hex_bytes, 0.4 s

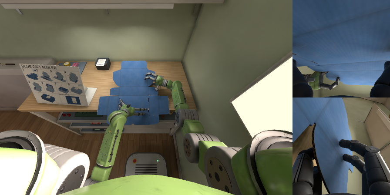R -4 565 598, -92 -1 39, -8 -98 -21, 3, tips 18 -15 144, 18 4 139, -18 10 141, -18 -6 140. L -103 658 377, 20 67 71, -94 -8 34, 126, tips 17 102 126, 18 -102 129, -18 -102 128, -18 102 129. Base. Head 0 55. Camera 1533, 0 82 57, 100 0 0

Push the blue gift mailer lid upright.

7FF8967F970686A57EB948006CC87A80095C8978009738A180068F89D7BC84787C88479779B000800800800800800800800800800800800800800800800800800
